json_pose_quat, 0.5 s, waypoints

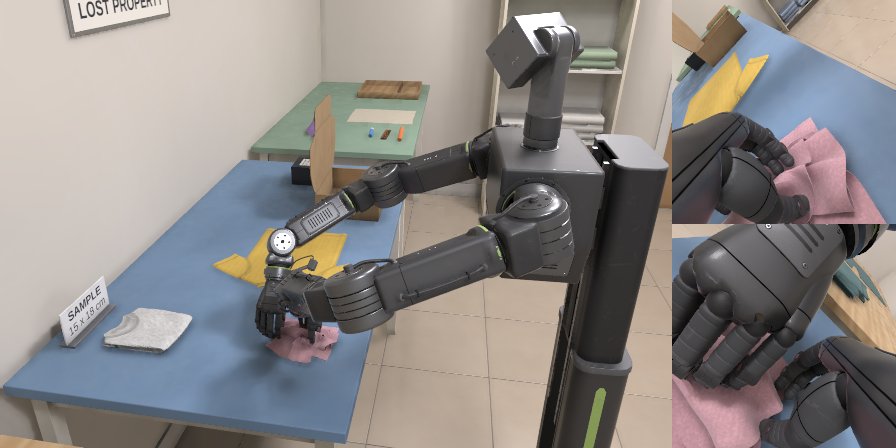R 581 6 21, 0 0 -100, 1 100 0, 28, tips 13 19 104, 18 60 105, 3 60 106, -11 60 102, -23 62 91. L 496 11 21, 0 0 -100, 1 100 0, 28, tips 13 -19 105, 18 -60 106, 3 -60 105, -10 -60 102, -23 -62 91. Base. Camera 247 1091 821, 16 -89 -42, -98 -17 -1
{"right": {"position": [0.581, 0.006, 0.021], "rotation": [0.002, 0.004, 1.000, 0.000], "gripper": 0.028, "thumb": [0.013, 0.019, 0.104], "index": [0.018, 0.060, 0.105], "middle": [0.003, 0.060, 0.106], "ring": [-0.011, 0.060, 0.102], "little": [-0.023, 0.062, 0.091]}, "left": {"position": [0.496, 0.011, 0.021], "rotation": [0.002, 0.005, 1.000, -0.001], "gripper": 0.028, "thumb": [0.013, -0.019, 0.105], "index": [0.018, -0.060, 0.106], "middle": [0.003, -0.060, 0.105], "ring": [-0.010, -0.060, 0.102], "little": [-0.023, -0.062, 0.091]}, "base": [0.000, 0.000, 0.000]}

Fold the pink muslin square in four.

{"right": {"position": [0.566, -0.021, 0.060], "rotation": [-0.003, 0.005, 1.000, -0.020], "gripper": 0.029, "ring": [-0.010, 0.060, 0.103]}, "left": {"position": [0.506, 0.038, 0.059], "rotation": [0.000, 0.005, 1.000, 0.020], "index": [0.018, -0.060, 0.105], "middle": [0.004, -0.060, 0.106]}}
